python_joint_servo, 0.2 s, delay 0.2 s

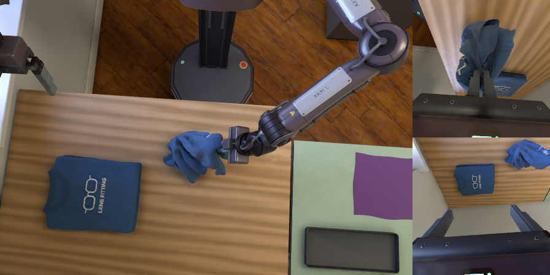R joints -1 145 18 87 -80 51 111, 473 -396 1471, 31 0 -95, 0 100 0, 110. L joints 104 28 -126 91 -34 23 70, 530 33 1059, 0 -47 -88, 100 0 0, 5. Torso joints 889. Base. Camera 644 -22 2074, -14 0 -99, -5 100 1
right.servo_j([-0.024, 2.527, 0.315, 1.520, -1.390, 0.888, 1.943])
right.gripper.move(0.110)
left.servo_j([1.811, 0.492, -2.194, 1.587, -0.587, 0.401, 1.220])
left.gripper.move(0.005)
torso.move(0.889)
base.move(0.000, 0.000, 0.000)

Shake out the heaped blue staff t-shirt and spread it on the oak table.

right.servo_j([-0.023, 2.515, 0.317, 1.536, -1.381, 0.875, 1.957])
left.servo_j([1.798, 0.489, -2.197, 1.579, -0.581, 0.396, 1.214])
left.gripper.move(0.004)
torso.move(0.908)
